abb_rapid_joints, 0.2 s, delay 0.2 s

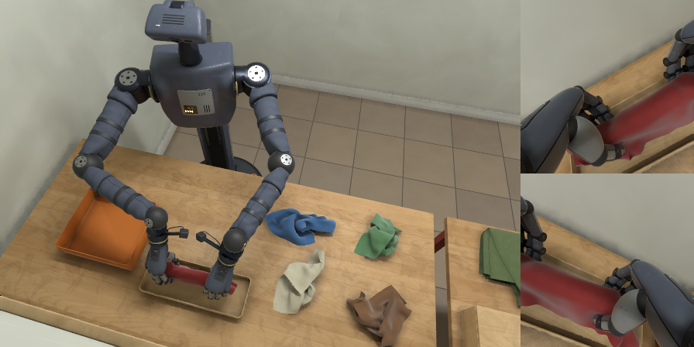R joints 75 27 -86 82 42 -68 88, 675 -96 91, 8 21 -97, 94 -35 0, 39, tips 14 16 125, 21 69 126, 4 72 127, -13 63 121, -28 63 109. L joints 71 15 -69 54 69 -51 18, 721 39 92, -8 -22 -97, -94 35 0, 39, tips 17 -10 124, 21 -63 125, 4 -64 127, -13 -63 123, -28 -59 110. Torso joints 680. Base. Camera 1003 202 1219, -53 2 -85, 5 100 -1
T_ROB_R: MoveAbsJ [75.3,26.8,-85.8,82.0,41.9,-67.6,88.5], vmax, fine, tool0;
T_ROB_R: g_MoveTo 39.0;
T_ROB_R: Set_thumb [14.1,16.4,124.7];
T_ROB_R: Set_index [21.0,69.2,125.6];
T_ROB_R: Set_middle [3.7,71.6,127.1];
T_ROB_R: Set_ring [-12.9,62.9,121.1];
T_ROB_R: Set_little [-27.8,63.2,109.2];
T_ROB_L: MoveAbsJ [70.8,15.4,-69.5,53.6,68.9,-51.4,17.8], vmax, fine, tool0;
T_ROB_L: g_MoveTo 38.9;
T_ROB_L: Set_thumb [17.0,-10.0,124.3];
T_ROB_L: Set_index [20.9,-63.4,125.0];
T_ROB_L: Set_middle [3.7,-64.3,126.6];
T_ROB_L: Set_ring [-13.0,-63.0,122.7];
T_ROB_L: Set_little [-27.9,-58.9,109.6];
Set_torso [680.5];
Set_base [0.0,0.0,0.0];

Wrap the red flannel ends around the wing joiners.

T_ROB_R: MoveAbsJ [75.4,23.2,-86.4,70.6,43.9,-61.5,83.3], vmax, fine, tool0;
T_ROB_R: g_MoveTo 24.1;
T_ROB_R: Set_thumb [16.2,41.3,119.6];
T_ROB_R: Set_index [20.4,56.3,122.0];
T_ROB_R: Set_middle [4.1,60.6,123.7];
T_ROB_R: Set_ring [-12.6,61.4,120.7];
T_ROB_L: MoveAbsJ [73.4,3.4,-66.1,28.9,74.7,-48.1,2.0], vmax, fine, tool0;
T_ROB_L: g_MoveTo 23.8;
T_ROB_L: Set_thumb [16.9,-38.9,119.3];
T_ROB_L: Set_index [20.0,-54.3,122.4];
T_ROB_L: Set_middle [4.7,-54.3,123.5];
T_ROB_L: Set_ring [-12.4,-57.5,121.0];
T_ROB_L: Set_little [-27.8,-59.5,109.6];
Set_base [0.2,0.0,0.0];
